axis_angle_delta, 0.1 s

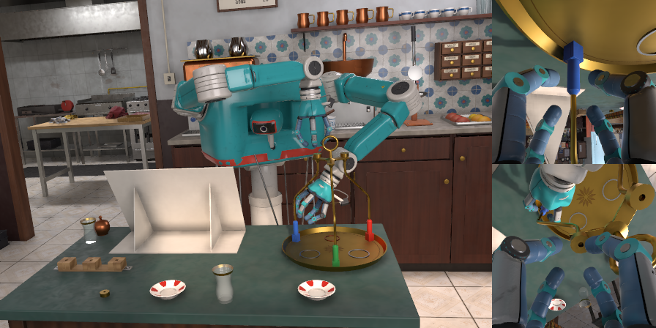R 367 14 330, 5 3 -100, 89 -46 3, 34, tips 0 -24 123, 23 0 123, 0 23 123, -23 0 123. L 311 0 86, -14 -60 -79, 82 38 -43, 42, tips 0 27 123, 27 0 123, 0 -28 123, -28 0 123. Base. Camera 1558 -651 575, -91 34 -22, 36 93 -7

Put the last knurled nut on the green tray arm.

right position: -0.5 -1.8 1.3; rotation: -0.71 -0.09 -0.69 0.1; gripper: 3.6; thumb: 0.0 -0.2 0.0; index: 0.2 0.0 0.0; middle: 0.0 0.2 0.0; ring: -0.2 0.0 0.0
left position: 0.5 1.8 2.3; rotation: 0.78 0.60 -0.16 0.3; thumb: 0.0 0.0 0.0; index: 0.0 0.0 0.0; middle: 0.0 0.1 0.0; ring: 0.0 0.0 0.0
base: 0.0 0.0 0.0
